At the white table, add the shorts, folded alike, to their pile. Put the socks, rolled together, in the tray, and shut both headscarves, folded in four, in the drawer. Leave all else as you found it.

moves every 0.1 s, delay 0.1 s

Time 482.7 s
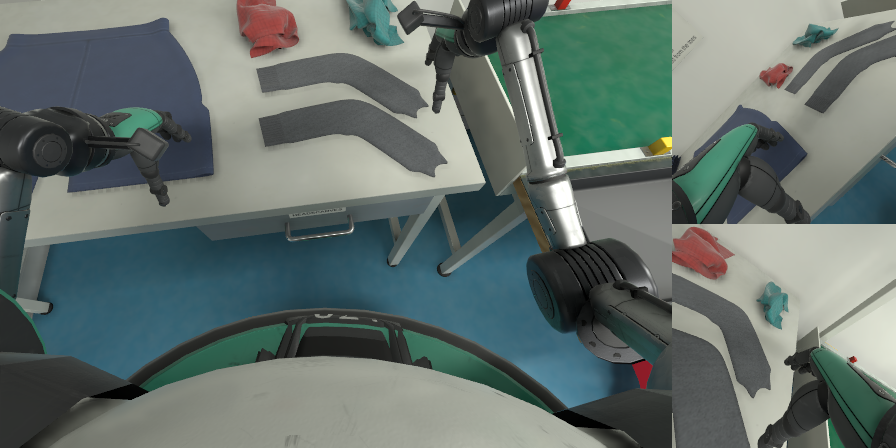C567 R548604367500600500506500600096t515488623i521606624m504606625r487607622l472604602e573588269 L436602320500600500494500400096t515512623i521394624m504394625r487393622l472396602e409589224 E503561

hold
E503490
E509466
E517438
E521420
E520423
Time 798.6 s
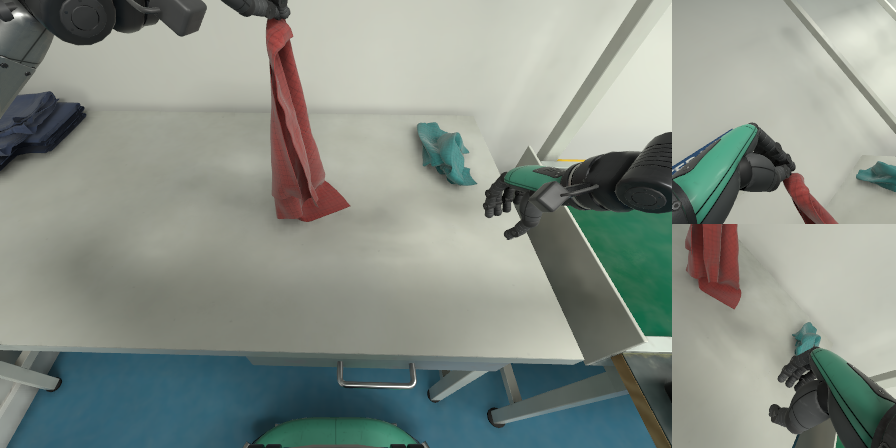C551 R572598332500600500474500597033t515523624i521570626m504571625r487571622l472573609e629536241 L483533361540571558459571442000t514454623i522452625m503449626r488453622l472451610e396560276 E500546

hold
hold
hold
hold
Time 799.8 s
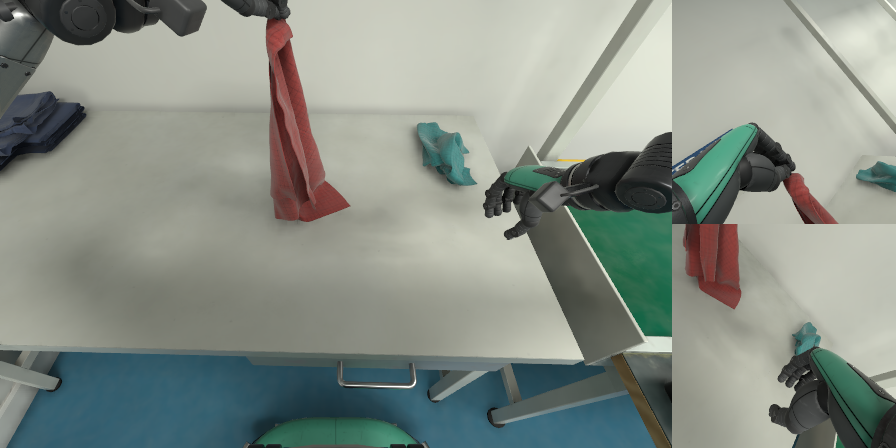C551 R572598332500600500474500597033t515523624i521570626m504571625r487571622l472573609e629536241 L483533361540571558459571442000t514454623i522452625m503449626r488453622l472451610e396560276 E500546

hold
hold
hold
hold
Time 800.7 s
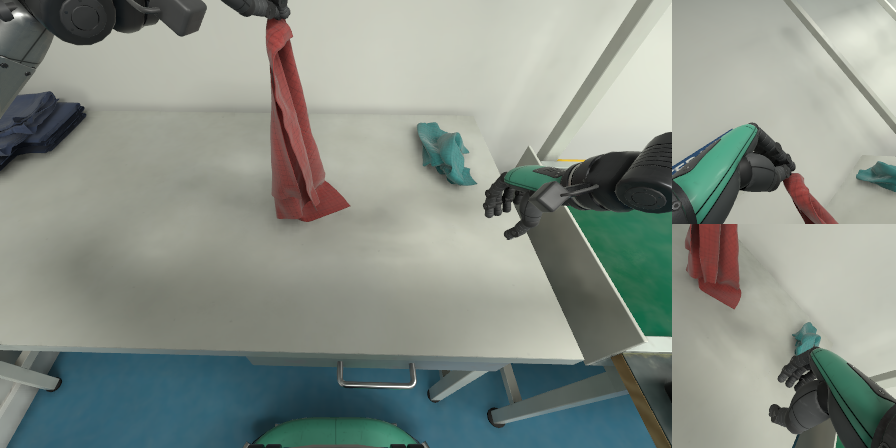C551 R572598332500600500474500597033t515523624i521570626m504571625r487571622l472573609e629536241 L483533361540571558459571442000t514454623i522452625m503449626r488453622l472451610e396560276 E500546

Re499507498
hold
Re500507498
Le498497500
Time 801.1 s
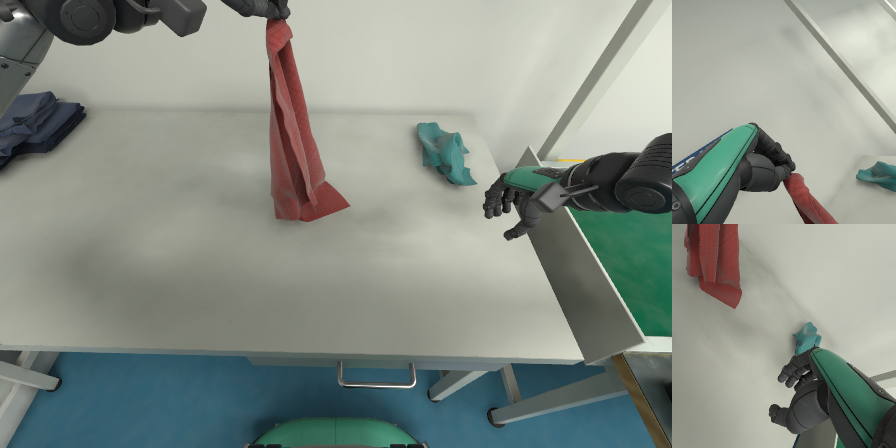C551 R572599331500600500474500597033t515523624i521570626m504571625r487571622l472573609e629538241 L483533361540571558459570442000t514454623i522452625m503449626r488453622l472451610e396560276 E500546

Re499508499
Re499509498
Re499513497
Re499514496
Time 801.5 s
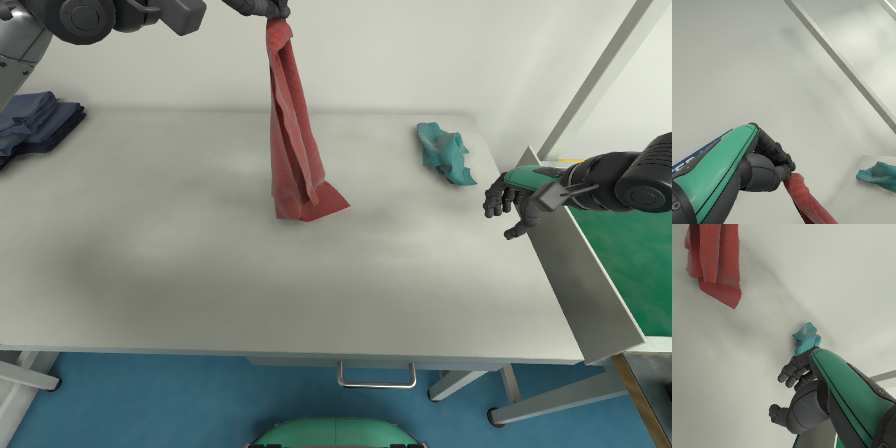C551 R572598332500600500474500597033t515523624i521570626m504571625r487571622l472573609e629541240 L483533361540571558459571442000t514454623i522452625m503449626r488453622l472451610e395559276 E500546

Re497518497
R500499500500501501500t500496500i500504500m500504500r500505500l500504500e497518496 L501498500500499500500
R499498500500502504500t500494500i500506500m500506500r500507500l500507500e498512495 L502496500501498499500
R498497500500504508500 L504493501501497499500
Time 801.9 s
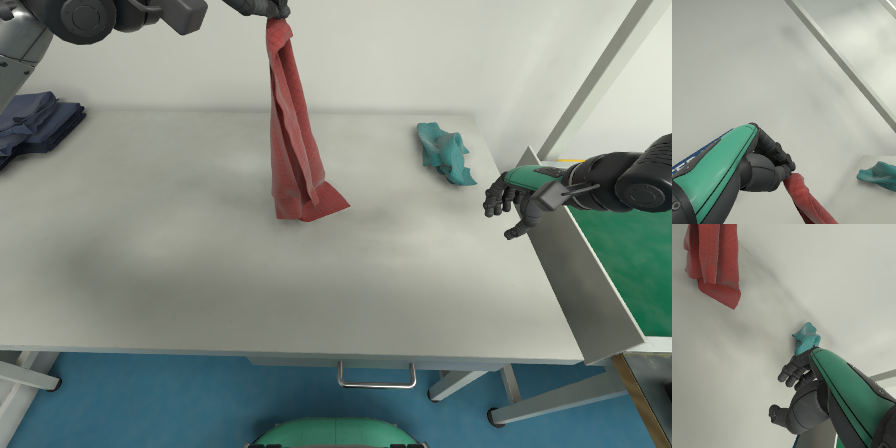C551 R572598331499600500475500597036t515521624i521572626m504573625r487573622l472575609e628547239 L483532362540571558460571442000t514453623i522452625m503449626r488453622l472451610e396559276 E500546

R498495501499507513500i500503500 L505489502502495500500
R497495501499509516500e502493493 L506489502502494500500
R496494502499509517500e501502490 L507488501502494499500
R496494501499509517500e499510489 L507487502502494499500
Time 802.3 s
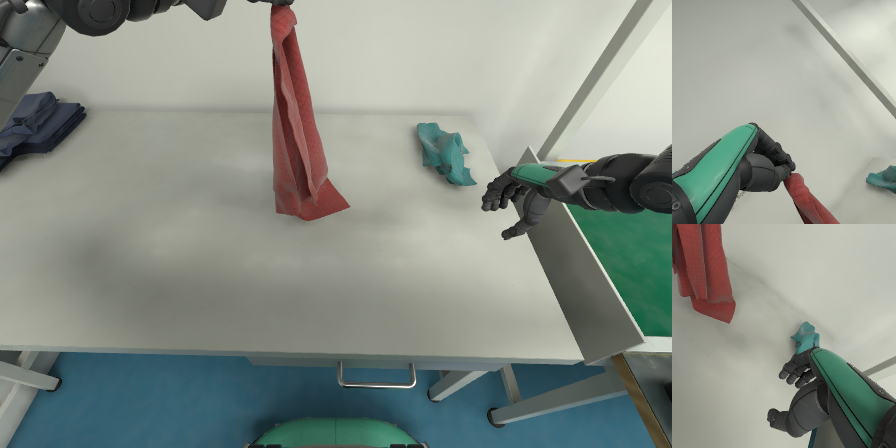C551 R570596332481598500485497599044t515517624i521577626m504577625r487578622l472580609e628545236 L485529362537569562464572441000t514453623i522452625m503449626r488453622l472451610e399560279 E500546

R496494501499509517500e498515486 L507487502502493500500
R496495501499509517500 L507487502502493500500
R496494501499509517500 L507487501502493499500
R496495501499509517500 L506487501502494499500
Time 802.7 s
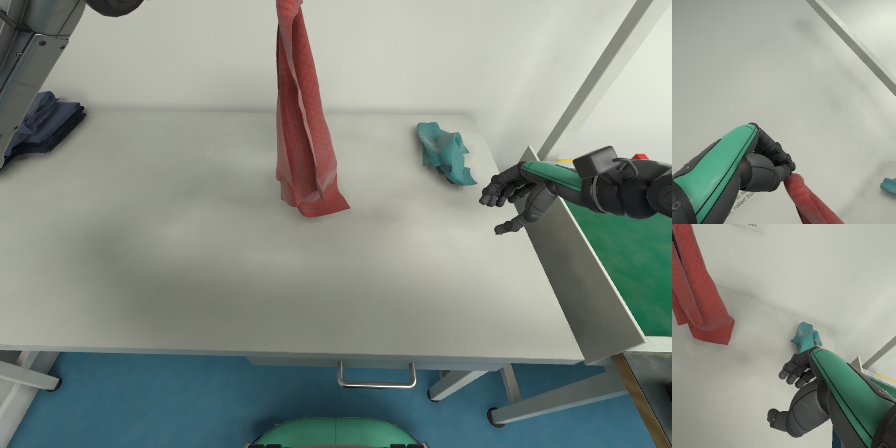C551 R568594333459591503498496600044t515517624i521577626m504577625r487578622l472580609e627551231 L487523364531567567470574440000t514453623i522452625m503449626r488453622l472451610e404559284 E500546

R496495501500509517500 L506487501502494499500
R496495500500509517500 L506487502502494500500
R496495500499508517500 L507488502502494500500
R494496500500508517500 L508488502502494500500
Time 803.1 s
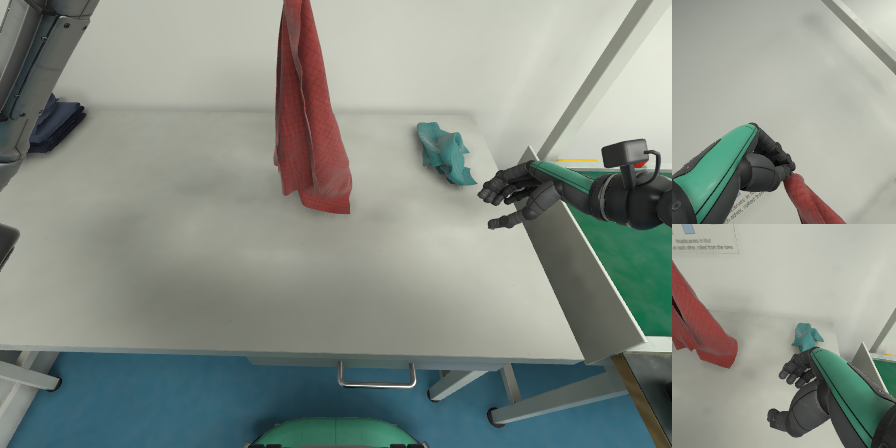C551 R565592333439579509511497599044t515517624i521577626m504577625r487578622l472580609e624560226 L490518364526565571476576439000t514453623i522452625m503449626r488453622l472451610e409558288 E500546

R491497501503510516500 L507487502502493499500
R489498500505511515500 L507487502502493499500
R488498500506511514500 L507487501502494499500i497516492
R487499500507511514500 L507487502501494500500
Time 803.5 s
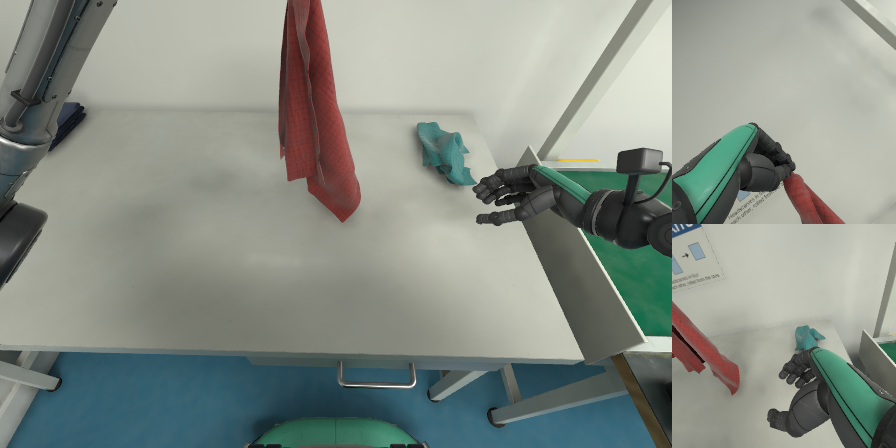C551 R561590334425563521525497597044t515517624i521577626m504577625r487578622l472580609e619569220 L492514366520563575482577439000t514453623i522452625m503449626r488453622l472451610e415556292 E500546

R486500500507511514500 L506487502502494500500
R486499500507511514500 L507488502502493499500
R486499500507511514500 L507488502502493499500
R486499500507512514500 L507487502502494499500
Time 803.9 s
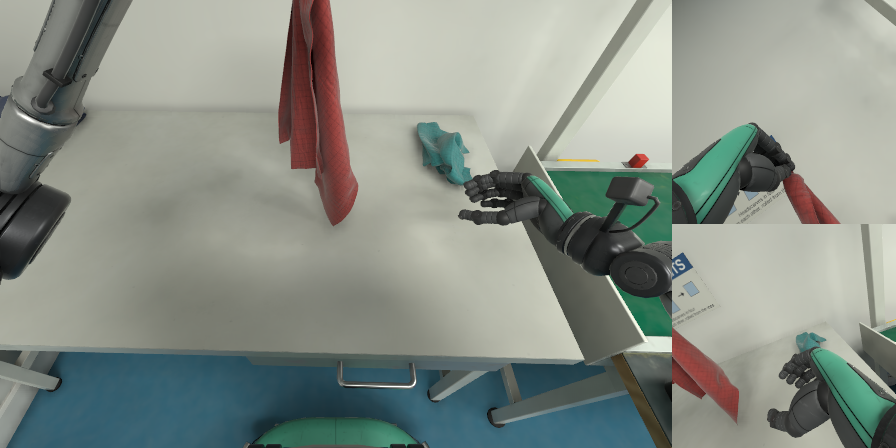C551 R556589335419545538540494591044t515517624i521577626m504577625r487578622l472580609e609580213 L495509367514562577488579440000t513453623i521451625m503449626r488453622l472451610e421553296 E500546

R486500500507512514500 L507487502502494500500
R486500501507511514500 L507487501502494500500
R486499501507511514500 L507487502502493499500e513487507
R486499501507511514500 L507488502502494499500
